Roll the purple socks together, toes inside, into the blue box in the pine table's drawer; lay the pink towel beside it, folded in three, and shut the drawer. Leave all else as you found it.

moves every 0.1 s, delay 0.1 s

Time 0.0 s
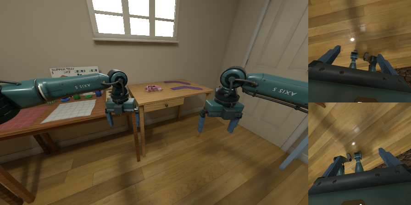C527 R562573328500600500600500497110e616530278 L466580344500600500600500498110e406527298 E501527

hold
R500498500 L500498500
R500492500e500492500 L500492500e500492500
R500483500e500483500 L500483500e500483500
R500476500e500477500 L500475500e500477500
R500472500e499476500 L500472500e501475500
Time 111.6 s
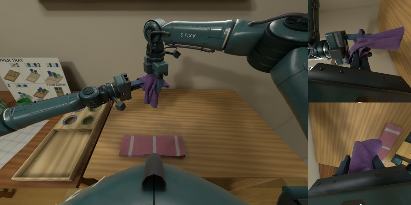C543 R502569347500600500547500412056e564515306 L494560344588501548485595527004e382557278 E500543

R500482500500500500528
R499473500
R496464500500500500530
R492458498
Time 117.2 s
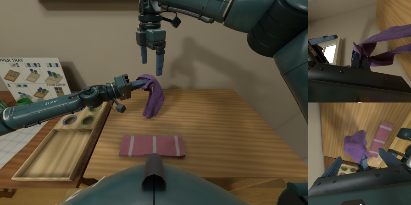C543 R498544346500600500548500412110e556505303 L494559344588501547474584547004e382556278 E500543

L500500500556501530500
L500500500555500529500
L500500500555500529500
L500501500553500529500
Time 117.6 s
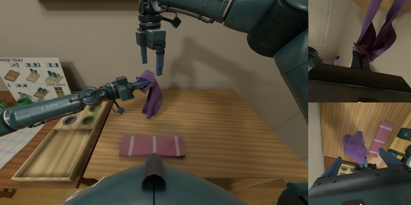C543 R498544346500600500548500412110e556505303 L494560344588501547453497588004e382557278 E500543

L500501500551500528500
L500500500551501527500e501503498
L500500500549501526500
L500500501547501525500
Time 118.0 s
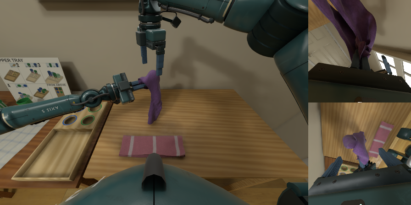C543 R498544346500600500548500412110e556505303 L494560344588501547467430564004e381556278 E500543

L500500501546500525500
L500500500544500524500
L500500500542500523500
L500500500540500522500
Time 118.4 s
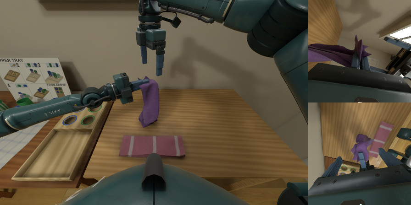C543 R498544346500600500548500412110e556505303 L494560344588501547498400505004e382558278 E500543

L500500500538500521500
L500500500536501519500
L499500500533501518500
L499499501532500517500
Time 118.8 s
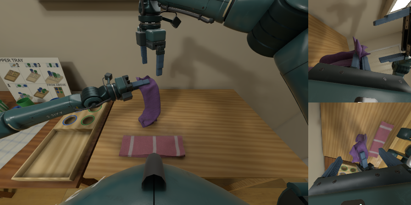C543 R498544346500600500548500412110e557505303 L494560344588501547526416452004e382558278 E500543

L500500500529500516500
L500500500527500515500
L500500500525500514500
L500500500523500512500
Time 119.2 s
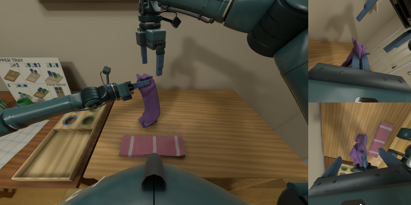C543 R498544346500600500548500412110e557505303 L494560344588501547542452423004e382557278 E500543

L500500500519500510500
L500500501516500509500
L500500500514500508500
L500500500512500507500
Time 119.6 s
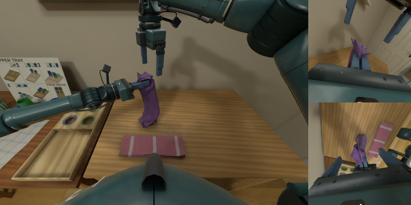C543 R498544346500600500548500412110e557505303 L494560344588501547547483413004e382557278 E500543

L500500500510500505500
L500499500507500504500
L500500500504500502500
L500500500502500501500
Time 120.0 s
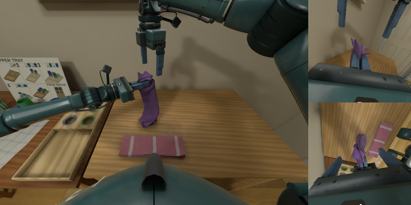C543 R498544346500600500548500412110e557505303 L494560344588501548548501412004e382557278 E500543

hold
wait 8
L500500500499500499500
L500500500497500498500
L500500500494500497500
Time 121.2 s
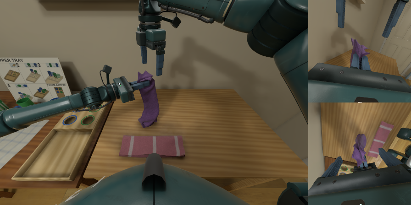C543 R498544346500600500548500412110e556505303 L494560344588501548548501412004e382557278 E500543

L500500500492500496500
L500500500490500495500
L500500500487500493500
L500500500484500491500
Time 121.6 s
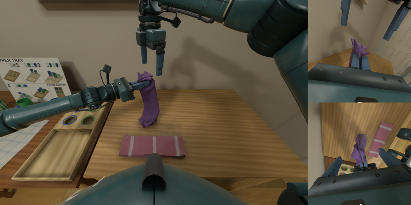C543 R498544346500600500548500412110e556505303 L494560344588501547547488413004e382557278 E500543

L500500500481500490500
L500500500479500488500
L500500500477500487500
L500500500474500486500
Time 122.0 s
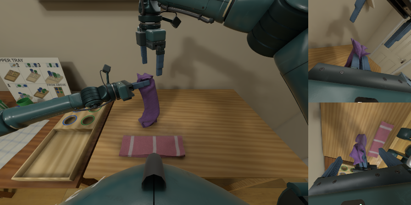C543 R498544346500600500548500412110e556505303 L494560344588501547544459420004e382557278 E500543

L500500500471500485500
L500500499470500484500
L500500499467499482500
L500500499465499481500
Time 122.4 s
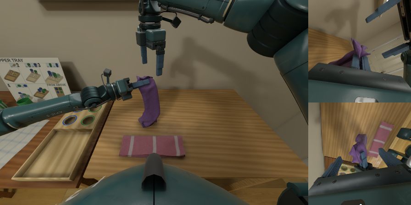C543 R498544346500600500548500412110e556505303 L494560344588501547531424443004e382556279 E500543

L500500500463500480500
L500500500461500478500
L500499500459500478500
L501500499457500477500
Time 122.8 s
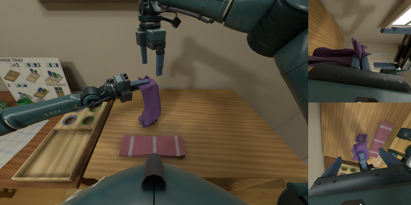C543 R498544346500600500548500412110e556505303 L494560344588501547505400492004e382557278 E500543

L500499500456500476500e501499500
L500501500453499475500
L500499500452499474500
L500499500451500473500
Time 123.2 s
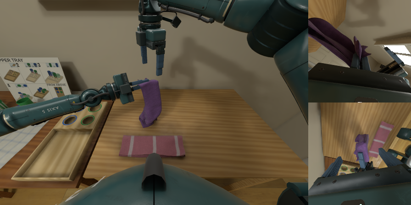C543 R498544346500600500547500412110e556505303 L494560344588501547473420553004e382556279 E500543

L500500500450500472500
L500500500448500472500
L501500499446499472500
L500500500446500471500
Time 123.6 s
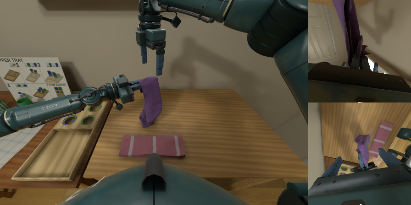C543 R498544346500600500548500412110e556505303 L494559344588500547453490588004e382557278 E500543

L500499500445500470500
L500500500443500470500
L500499500443499470500
L500500500443499470500
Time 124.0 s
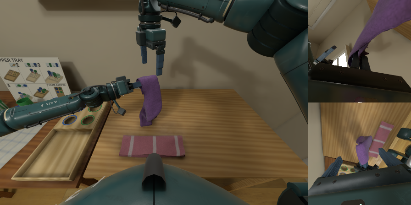C543 R498544346500600500548500412110e556505303 L494559344588501547467572561004e382557278 E500543

L500500500442500469500
L500499500442500468500
L500499500442500468500
L500499500441500469500
